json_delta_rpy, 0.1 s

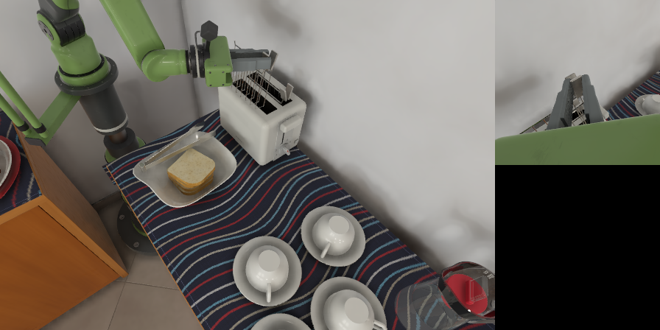R 528 -103 1104, 96 28 -5, 28 -96 -3, 16. Camera 543 -646 1464, -6 59 -81, 99 13 2

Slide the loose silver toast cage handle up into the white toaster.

{"arm": {"position": {"x": 2.6, "y": 2.7, "z": -2.6}, "rotation": {"roll": 0.5, "pitch": 0.0, "yaw": -0.5}, "grip": 0.00}}
